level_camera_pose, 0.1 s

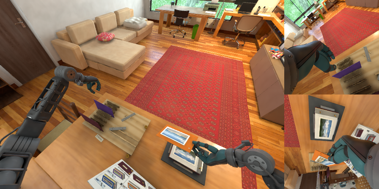R 266 574 171, -68 25 69, -11 90 -43, 0, tips 15 40 124, 24 51 125, 6 53 125, -11 43 55. L -318 532 508, -1 100 -5, -49 -5 -87, 20, tips 15 -29 124, 24 -64 125, 6 -64 125, -10 -40 66. Base. Camera 818, 0 75 66, 100 0 0
R566643293432525569489590457000t500500500i500500500m500500500r500500500 L421633377499600495451495413020t500500500i500500500m500500500r500500500 B500500500

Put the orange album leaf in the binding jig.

R576651289430525567502594466000t502517494i498493497m499493497 L420634377499600494451494413020r500500499
